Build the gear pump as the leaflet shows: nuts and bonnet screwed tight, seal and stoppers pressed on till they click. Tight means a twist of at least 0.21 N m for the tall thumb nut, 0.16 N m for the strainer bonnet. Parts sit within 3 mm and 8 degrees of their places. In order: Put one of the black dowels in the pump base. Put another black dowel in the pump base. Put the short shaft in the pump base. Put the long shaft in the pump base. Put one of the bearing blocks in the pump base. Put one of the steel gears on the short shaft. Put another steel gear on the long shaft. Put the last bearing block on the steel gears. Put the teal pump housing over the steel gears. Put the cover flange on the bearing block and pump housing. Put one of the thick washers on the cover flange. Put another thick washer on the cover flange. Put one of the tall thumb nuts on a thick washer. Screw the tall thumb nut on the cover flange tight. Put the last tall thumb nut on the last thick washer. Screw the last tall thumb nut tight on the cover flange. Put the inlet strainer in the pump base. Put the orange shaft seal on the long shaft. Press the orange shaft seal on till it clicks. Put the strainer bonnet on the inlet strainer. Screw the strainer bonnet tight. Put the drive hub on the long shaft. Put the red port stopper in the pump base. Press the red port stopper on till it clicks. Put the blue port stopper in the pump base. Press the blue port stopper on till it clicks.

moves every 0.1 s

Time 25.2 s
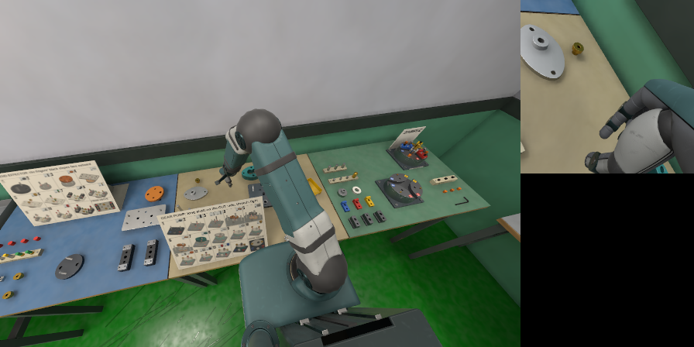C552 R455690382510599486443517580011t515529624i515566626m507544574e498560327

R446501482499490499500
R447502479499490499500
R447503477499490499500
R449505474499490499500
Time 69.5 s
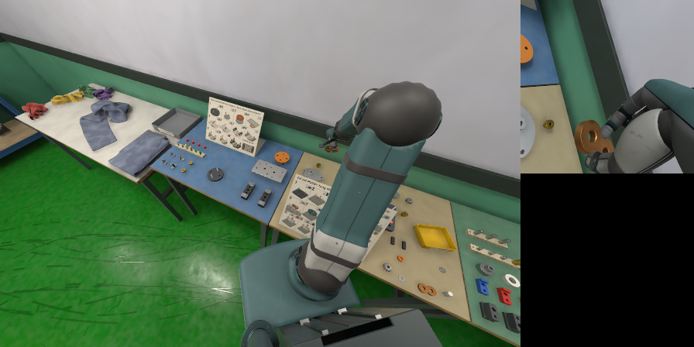C553 R586644402531595501497500600011t515529624i516564625m507545562e550537308

B501501418
B501502418
Rt502515495i501487496 B501502420
B501502423
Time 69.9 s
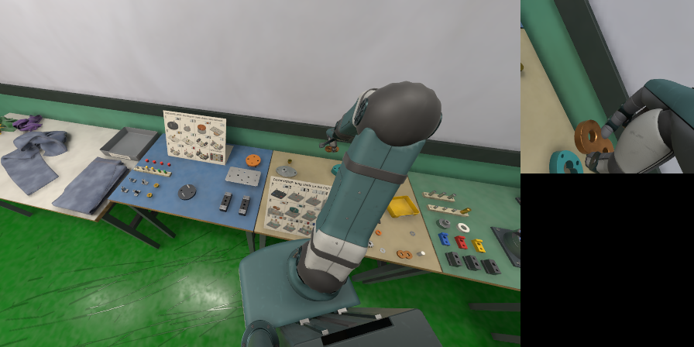C553 R586644402531595501497500600011t515529624i516564625m507545562e550537308

B501502426
B501502429
B501502433
B501502439
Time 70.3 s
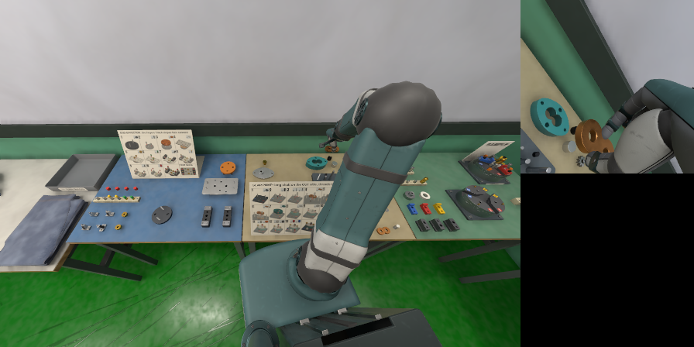C553 R586643402531595501497500600010t516529624i515564625m507545562e550537308

B501502444
B501502451
B501502457
B501502465
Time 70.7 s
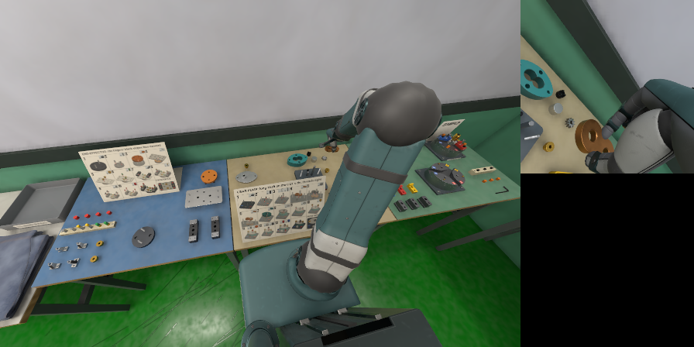C553 R586643402531595501497500600010t516529624i515564625m507545562e550537308

R499499500 B501502472
B501502479
B501502486
R499500500
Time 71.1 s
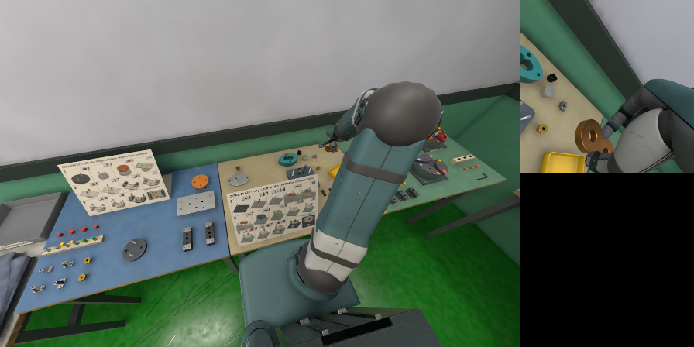C553 R586643402531595501497500600010t516529624i515564625m507545562e550537308

hold
hold
hold
Rt500514496
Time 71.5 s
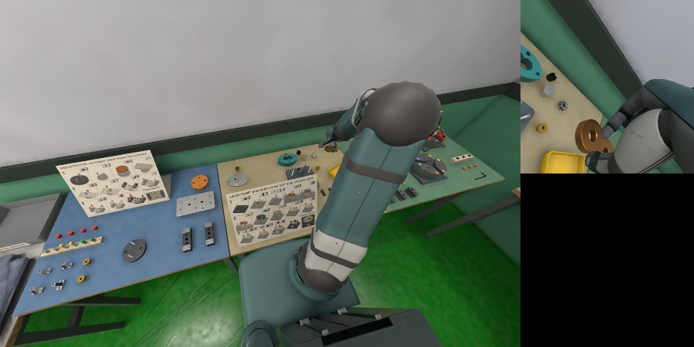C553 R585643402531595501497500600010t516529624i515564625m507545562e550537308

hold
hold
R491512507500498500500 B500500500
R481526515500495500500
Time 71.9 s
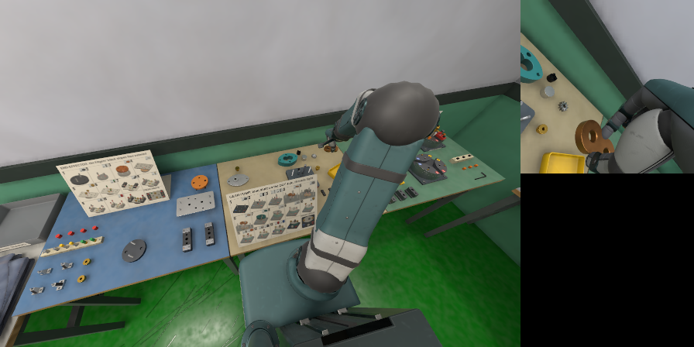C552 R584645403531595501496500600010t515529624i515564625m507545562e550538310

R476536520500494500500
R473542522500494500500
R473544521501494500500
R474546520501494500500
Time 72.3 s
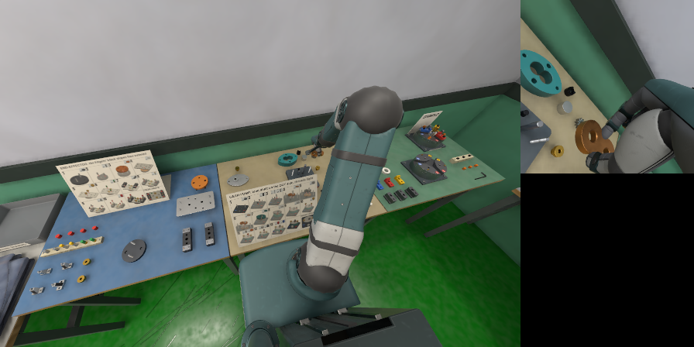C553 R573663412530595504487501599010t515529624i515564625m507545562e550547324

R476548518500494500500
R479549515500495500500
R485545510501497500500
R491536506501498500500
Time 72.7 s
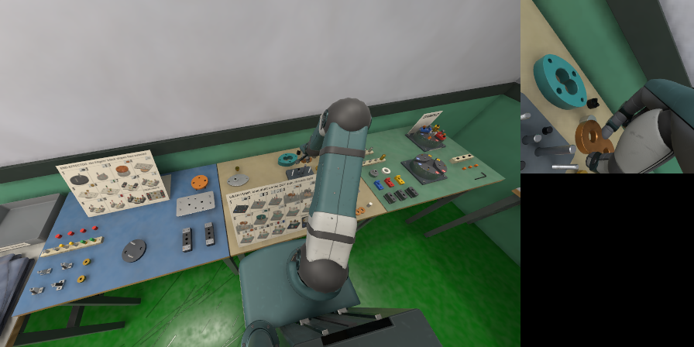C553 R565684418530595505480501598010t515529624i515564625m507545562e549561338

R496520502
R498506500
hold
hold
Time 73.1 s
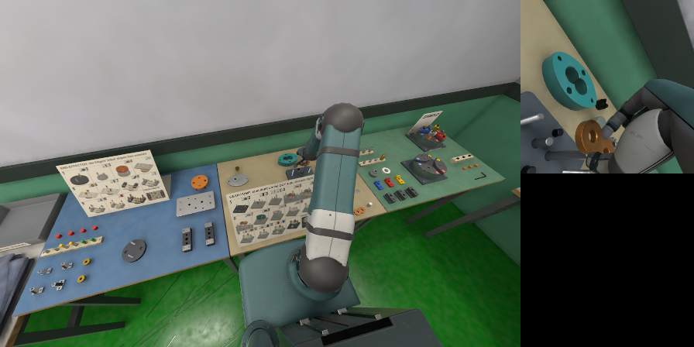C552 R564689419531595506479500598010t515529624i515564625m507545562e549565341

R499505500
R499510499
R499511499
R500511500
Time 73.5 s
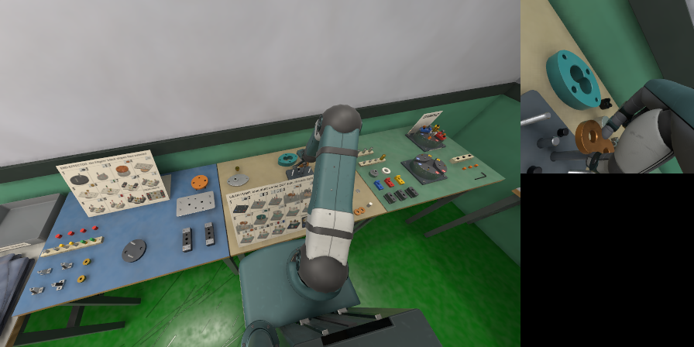C553 R564693419530595506479500598010t515529624i515564625m507545562e549567343

R500514500
R500519500
R500520500
R500521500
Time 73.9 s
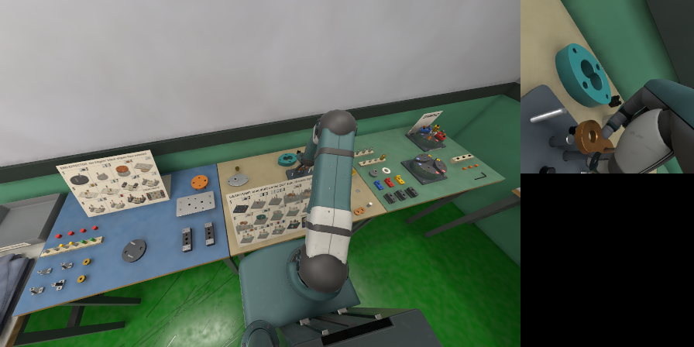C553 R564701419530595506479500598010t515529624i515564625m507545562e550573346

R500521500
R499520500
R499519500
R500518499
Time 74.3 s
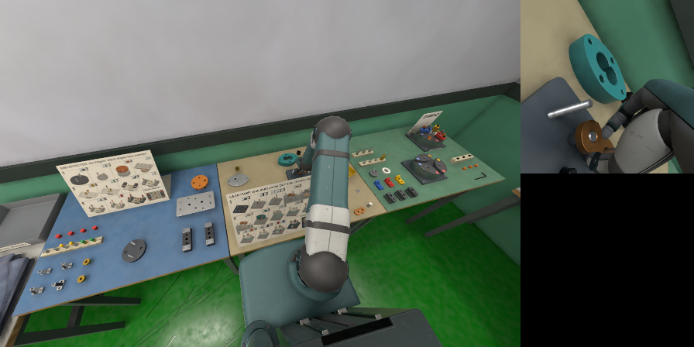C553 R564710419530595506479500598010t515529624i515564625m507545562e551580349

R500511499
R500504500
hold
hold
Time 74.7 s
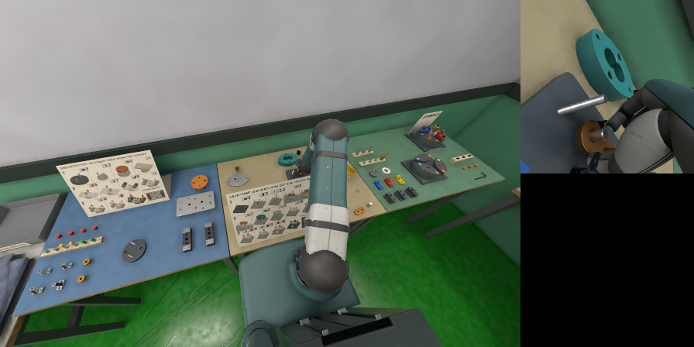C553 R564713419530595506479500598010t515529624i515564625m507545562e551583351

Rt500511497i502489497
Rt500504499i501496499
Rt500499500i500501500
Rt500498500i499502500
